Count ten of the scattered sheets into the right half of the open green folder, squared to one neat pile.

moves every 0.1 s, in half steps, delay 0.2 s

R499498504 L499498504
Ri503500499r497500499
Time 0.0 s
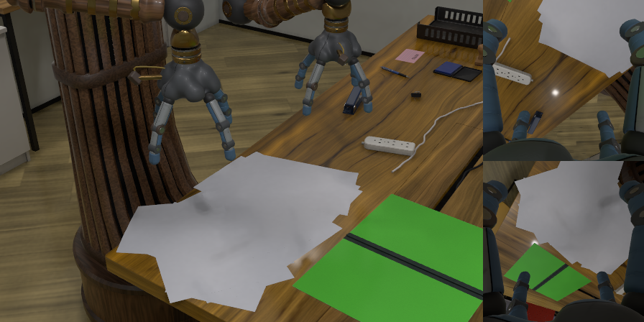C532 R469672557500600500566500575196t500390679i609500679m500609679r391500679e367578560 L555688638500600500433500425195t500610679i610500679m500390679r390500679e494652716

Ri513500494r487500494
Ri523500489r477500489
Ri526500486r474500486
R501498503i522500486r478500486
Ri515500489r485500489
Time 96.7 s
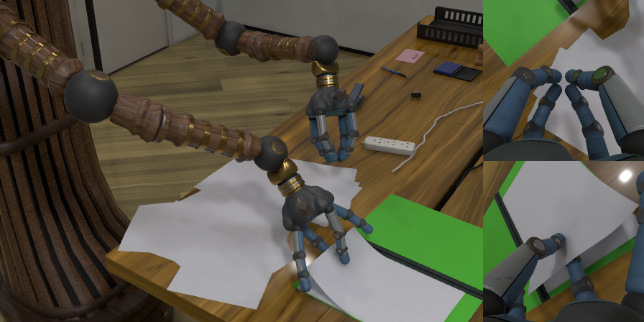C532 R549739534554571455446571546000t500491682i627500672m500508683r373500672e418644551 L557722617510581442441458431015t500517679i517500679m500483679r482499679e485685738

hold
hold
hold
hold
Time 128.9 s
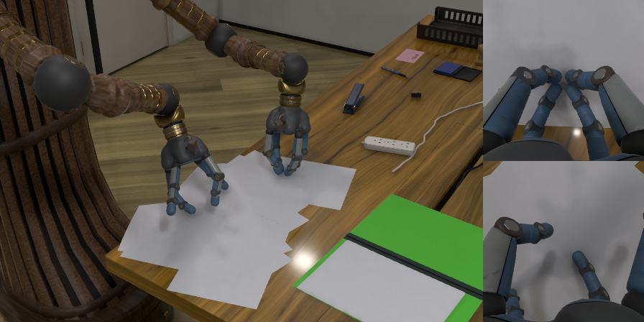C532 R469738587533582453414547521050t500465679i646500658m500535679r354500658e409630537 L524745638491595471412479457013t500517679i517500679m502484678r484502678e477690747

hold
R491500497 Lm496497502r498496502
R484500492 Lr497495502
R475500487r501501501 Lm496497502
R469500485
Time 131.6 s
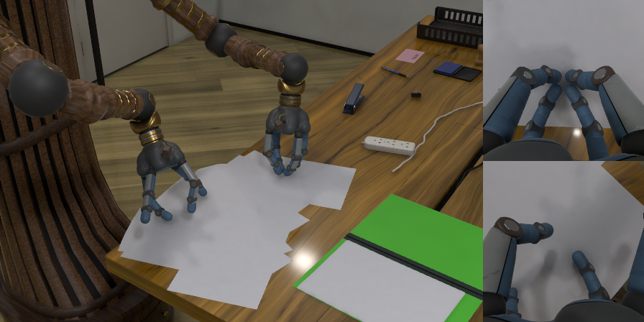C532 R455738581533582453414547521050t500465679i646500658m500535679r357500659e400629530 L524744638491595471412479457015t500517679i517500679m500483679r483499679e477690747

R480470557505496491500r499499500 L522460521496498501500e514482515
R470474581508494490500r501499502 L536444523493494502500m503502499r501503499e516478514
R465484594510494489500r500499501 L552446516491486501500m504504498r503505498e515480505
R464496596512494489500 L564456505487480500500m504504498e513486498
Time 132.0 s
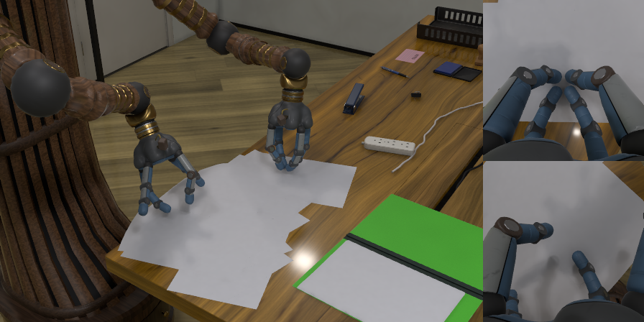C532 R452734590538581456416551521050t500465679i646500658m500535679r353501656e402631532 L528739641491595469413478456019t500517679i517500679m495478681r480495681e479687750

R464506596512494491500 L569468497485478501500
R463510593511494493500 L570474493485478501500
R459516592510496491500 L570476493485476499500
R454524588510496491500 L571478491484476498500e508494488
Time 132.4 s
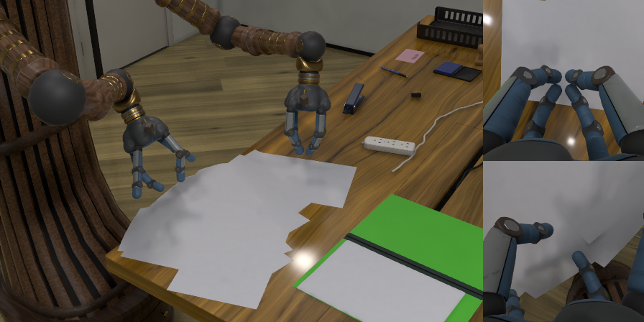C532 R445733611546581465419555522050t500465679i646500658m500535679r354500657e408642540 L542730641495591460420472447015t500517679i517500679m500482679r482500679e482685749

R448542571506496489500 L569478490484476498500e510494489
R446560547500496487500 L568480492484476498500e509496486
R467570520498496487500 L563482490485476499500e508498484
R499570502496498486500 L554484491487480500500e508496484
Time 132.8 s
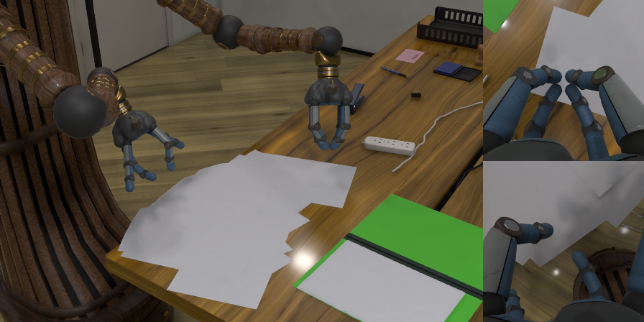C532 R435740629553579470423560522050t500465679i646500658m500535679r354500657e413658553 L559725639502586449431464437015t500517679i517500679m500483679r482500679e484683747

R513554494495498490500 L538488494490486499500e506498489
R513532494498498493500 L523492495494490498500
R506514496 L511494498497494497500
R501504498500500500500
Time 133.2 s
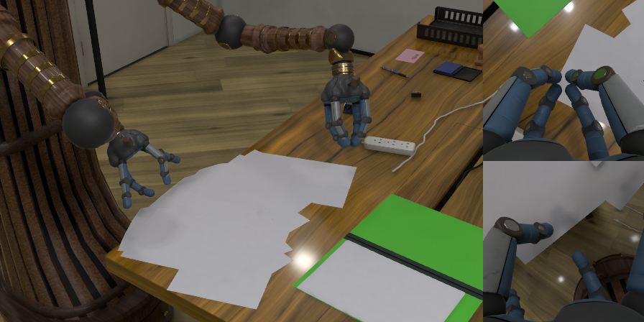C532 R435753630561573469428567519050t500465679i646500658m500535679r354500657e413663558 L570722637508581443440458432015t500517679i517500679m500483679r482500679e486683745

hold
hold
R527494490505500498500t500502500m500498500
R553490482508502496500t500506500m500495500
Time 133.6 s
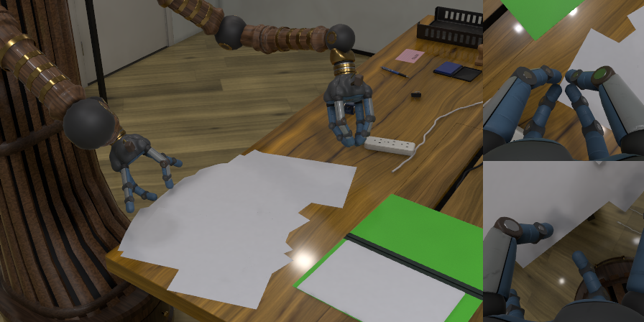C532 R436755629561573469429568519050t500465679i646500658m500535679r354500657e413664558 L571722637510581442441458431015t500517679i517500679m500483679r482500679e485683745

R553480481510502497500
R539472486510500497500t500506500m500495500
R524466492508500496500t500506500m500495500
R510468497506500496500t500506500m500495500
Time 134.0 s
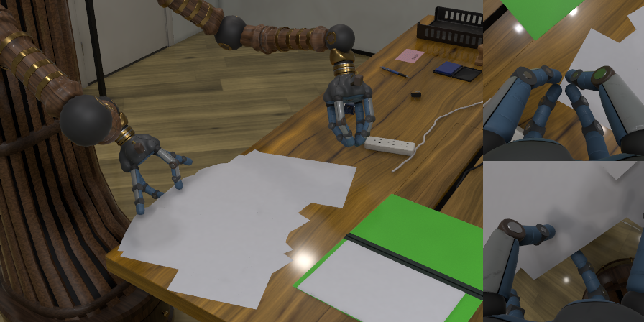C532 R445753627562573472430568523042t500470679i646500658m500531679r354500657e412658553 L571722637510581442441458431015t500517679i517500679m500483679r482500679e485683745

R502472501505500493500t500506500m500495500
R499476502501500492500t500506500m500495500
R497480501t500506500m500495500
R498484499t500506500m500494500
